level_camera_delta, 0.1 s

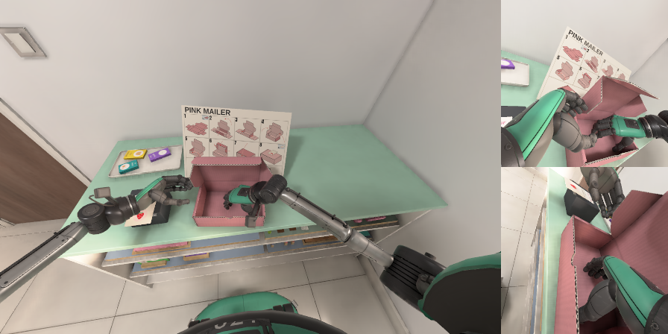R -34 557 299, -1 100 1, -89 -1 45, 80, tips 15 -1 125, 21 95 125, 4 93 125, -13 95 122, -28 96 107. L -194 443 303, 94 35 6, 5 3 -100, 49, tips 15 -15 124, 21 -78 125, 4 -79 125, -12 -80 122, -27 -82 109. Base. Head -8 42. Camera 574, 1 73 68, 100 -1 0

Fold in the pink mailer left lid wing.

R502510499498500498501t501502500i500500500m499506501r500500500l500499500 L515499502500500500499t500499500i500503499m500500500r500500500l500499500 B500500500
